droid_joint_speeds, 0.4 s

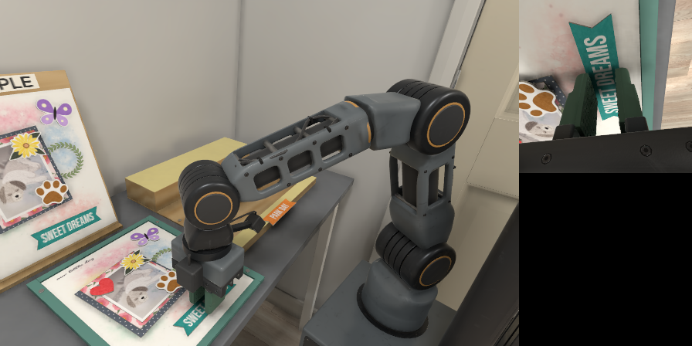R joints -62 14 99 0 67 -38, 266 381 24, 0 0 -100, -99 -16 0, 21. Torso joints 192. Base. Camera 6 596 416, 57 -69 -45, -74 -66 8

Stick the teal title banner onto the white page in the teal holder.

[0.00, 0.00, 0.00, 0.00, 0.00, 0.00, 0.85, 0.000, 0.000, 0.000, 0.000]
